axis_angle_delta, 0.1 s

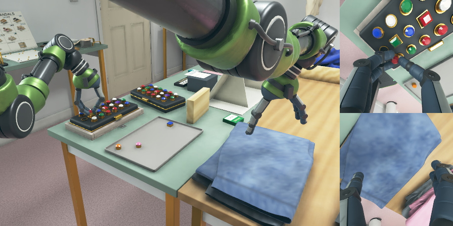R 722 -21 160, 18 6 -98, 91 -39 15, 126, tips 0 -75 146, 12 74 147, -12 74 147. L 405 515 87, 1 0 -100, 91 -41 1, 7, tips 0 12 145, 12 -12 147, -12 -12 146. Camera 108 -409 503, 52 74 -42, 82 -57 -1

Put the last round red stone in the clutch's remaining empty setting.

right position: 0.0 0.0 0.0
left position: -1.9 1.5 -0.9; rotation: 0.24 0.30 -0.92 1.1; gripper: 0.0; thumb: 0.0 -1.0 -0.5; index: 0.0 0.9 -0.3; middle: 0.0 0.8 -0.3
